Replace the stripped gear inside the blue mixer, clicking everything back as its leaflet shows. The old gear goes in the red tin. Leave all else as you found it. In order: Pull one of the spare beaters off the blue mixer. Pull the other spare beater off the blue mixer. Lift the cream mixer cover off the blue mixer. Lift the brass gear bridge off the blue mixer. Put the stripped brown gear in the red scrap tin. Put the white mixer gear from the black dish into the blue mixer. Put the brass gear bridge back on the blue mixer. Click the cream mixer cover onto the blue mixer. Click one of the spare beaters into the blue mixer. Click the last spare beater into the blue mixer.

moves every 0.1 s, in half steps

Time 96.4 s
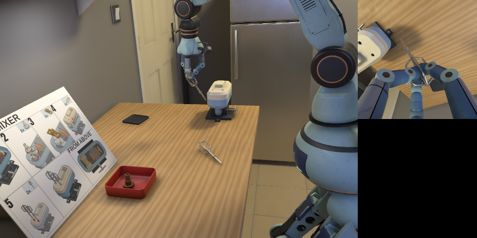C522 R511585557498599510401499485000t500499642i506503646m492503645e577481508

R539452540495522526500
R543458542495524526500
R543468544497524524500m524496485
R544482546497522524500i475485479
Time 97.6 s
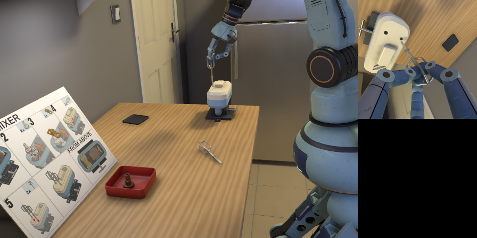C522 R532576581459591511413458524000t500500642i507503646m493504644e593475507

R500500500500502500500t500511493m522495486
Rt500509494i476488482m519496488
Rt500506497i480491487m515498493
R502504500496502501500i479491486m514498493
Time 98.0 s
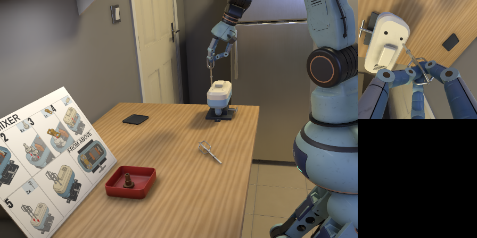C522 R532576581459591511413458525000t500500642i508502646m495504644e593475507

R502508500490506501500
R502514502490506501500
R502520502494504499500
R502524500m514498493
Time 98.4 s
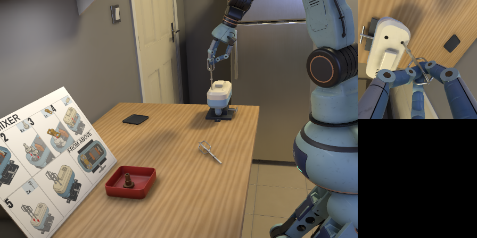C522 R532579581460591507414459531000t500500642i508502646m495505645e591476510

R500524498i478491485
R500524498t500507495i475489483m514495492
Rt500508494i472488480m515493491
Rt500510493i472487479m518485484
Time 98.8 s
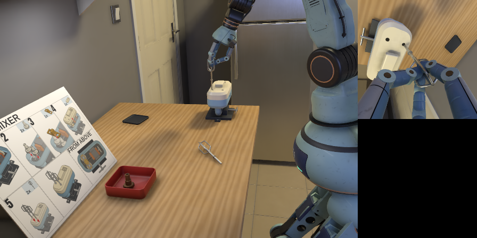C522 R533581581459591507414459531000t500501641i510502647m497506644e591476510

hold
R498512502
R498500502
R498486502m518487485
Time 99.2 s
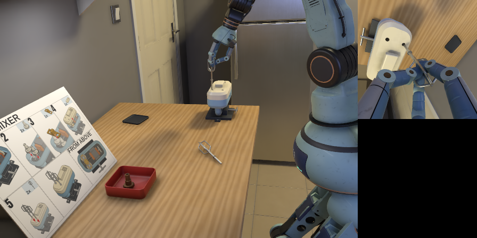C522 R533581581459591507414459531000t500501642i509500646m497505643e591476510

R500478502498502500500i472489480
R504478501496504499500
R504486501494506499500
R504494503494506499500
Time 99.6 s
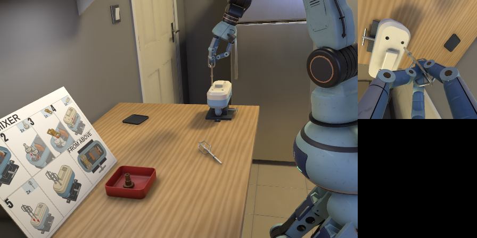C522 R533577581460591506415460534000t500500642i509500646m496504643e592476509

R502500502496504499500
hold
Rt500511492i473491481
hold
hold
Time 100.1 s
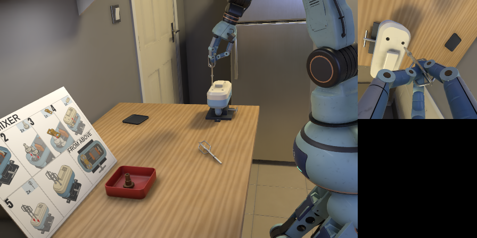C522 R533577581460592505415461537000t500500642i509500646m496504643e592476510

R498502500494502497500
R498506502490506497500
R496508503490506499500
R498508502492504499500
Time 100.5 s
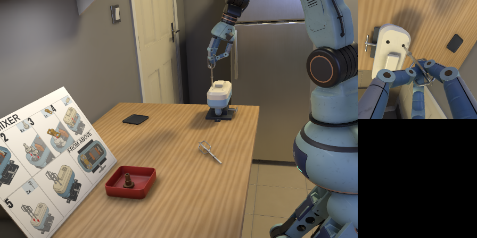C522 R532578581462592500416465542000t500500642i509500646m497504643e590477512

R500510500
R500512500498502500500
R498514500
R500516500
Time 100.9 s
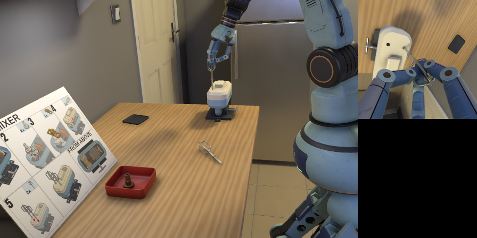C522 R532581581462593499417466544000t500500642i509500646m497504643e589478514

R500518500
R500518500
R500512500
hold
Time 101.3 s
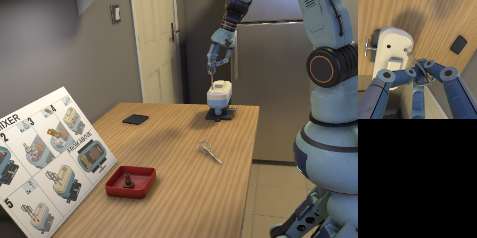C522 R532584581462593499417466544000t500500642i509500646m496504643e588478515

Rm518487485
hold
R500502500
R500520500
R500540500
R500544500
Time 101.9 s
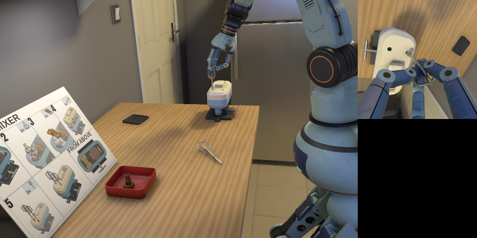C522 R532590581462593499417466544000t500500642i509500646m496504643e587479518

R500538500i473492482
R500538500t500510493i472490480
R498546500
R496540499
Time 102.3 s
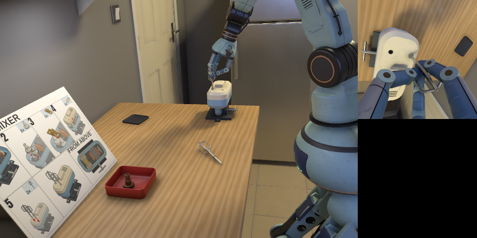C522 R533593582461592500417465544000t500501641i510500646m497505643e586480520

R498528498
hold
hold
R496508497
R496492497
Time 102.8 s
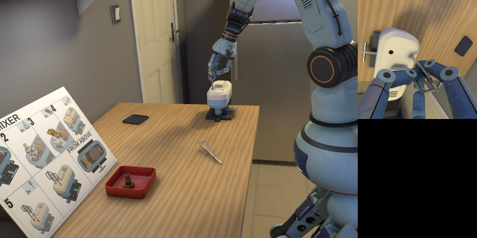C522 R533593582461592500417466544000t500501641i509499646m497505643e586480520

R498488498
hold
R498492498t500511493m518488485
hold
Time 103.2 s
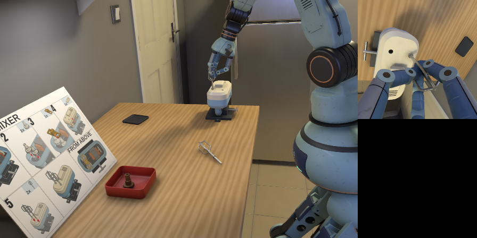C522 R533593582463593499417467544000t500500642i509498646m497503643e586480520

Rt500509495i479492486m514491489
Rt500503498i492497496m505497497
Rt500499500i501501500m499501500
Rt500497500i503502500m497502500
Rt500495500i504503500m496503500
Rt500479502i515513500m483509501
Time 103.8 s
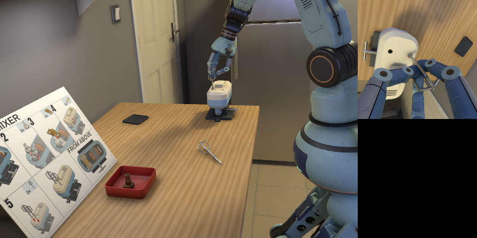C522 R532592581462593499417466544002t500495643i512501646m492506644e586480519

Rt500470503i520516500m476513502
Rt500479503i515514500m482509502
Ri507509500m492504501
Rt500500501i500503500m500500501
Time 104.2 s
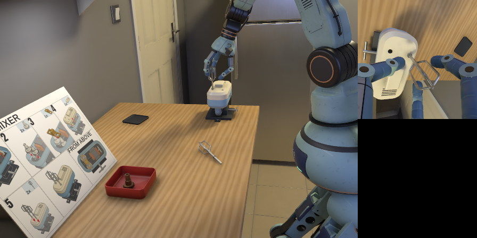C522 R532592581462593499417466544046t500470646i528516646m474516646e586480519

Ri498499501
hold
Rm500499500
hold
Rt500499500
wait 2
R502476500
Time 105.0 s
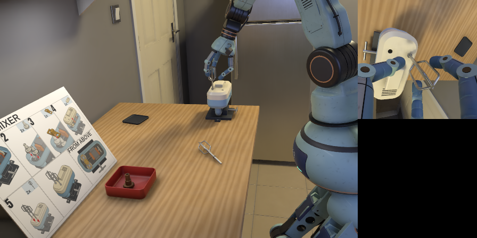C522 R532592581462593499417466544044t500470646i526515647m474515647e586480519

R504450501
R504434499
R503432494
R495444479497504496500
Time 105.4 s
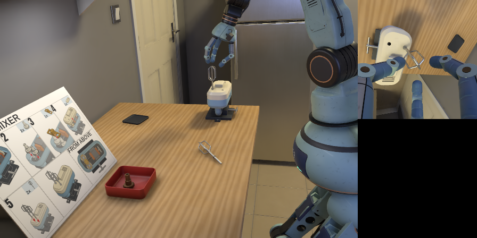C522 R533579581462593500417466544044t500470646i526515647m474514647e590477513

R487462458491508489500
R477476432488514482500
R471490415485518478500
R472512411483520476500
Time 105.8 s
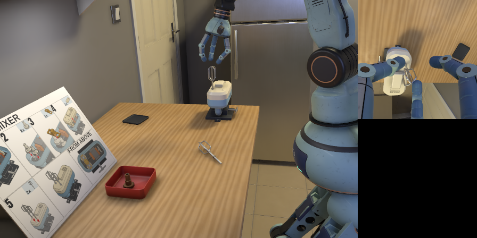C522 R528573565476597495419483556044t500470646i526515647m474514647e592475505

R471534417483520476500
R472558424481520477500
R475572430481520477500
R477578432483520478500
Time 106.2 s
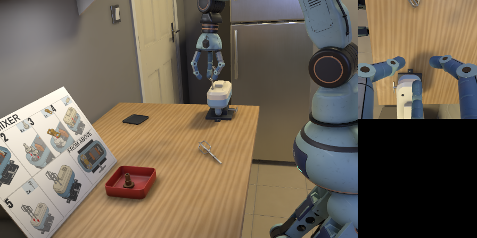C522 R523587547493599485427505569044t500470646i526515647m474514647e585477507

R477576434483520478500
R477576434483520478500
R477578434483520476500
R477578434483520478500
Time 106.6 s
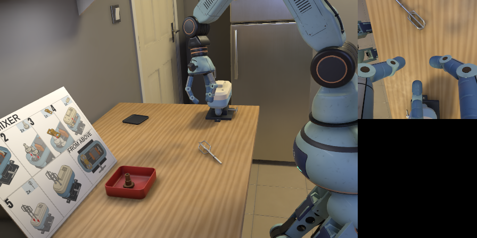C522 R519604532508596473442527577044t500470646i526515647m474514647e571484512

R477576434483520478500
R477574434483520480500
R478570441484518482500
R484554453488514484500
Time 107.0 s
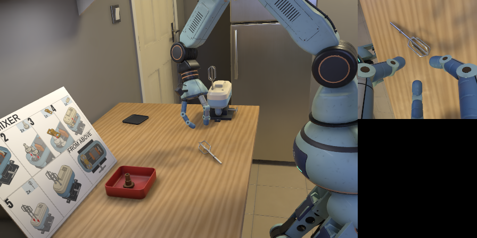C522 R515620518519590460459544580044t500470646i526515647m474514647e556496516

R490536470491510491500
R496518485
R499506496
R500500500500500500500
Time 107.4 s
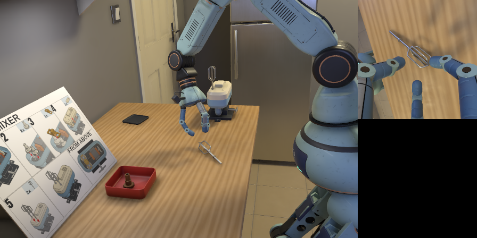C522 R514623515520588457463547580044t500470646i526515647m474514647e551500517

hold
hold
R503516494
R504534486
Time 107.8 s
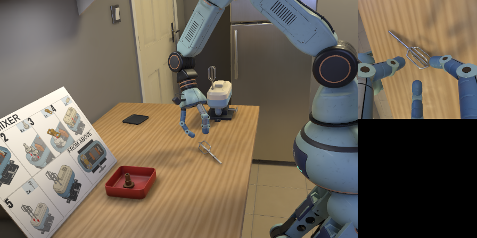C522 R514625514520588457463547580044t500470646i526515647m474514647e551500517

R506538483
R506536483t500505500i494497499m504498500
R506532485
R506526489t500505500m504498500
